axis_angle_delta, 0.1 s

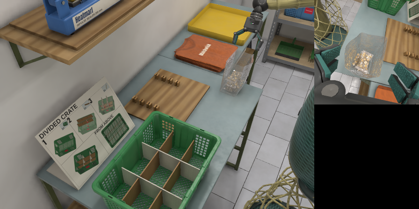R 635 -339 252, -15 62 -77, 97 23 0, 112. Camera 38 918 1134, 51 -51 -70, -72 -69 -2

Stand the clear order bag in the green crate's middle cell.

position: 0.3 -1.4 -3.4; rotation: 0.90 0.39 -0.19 0.1
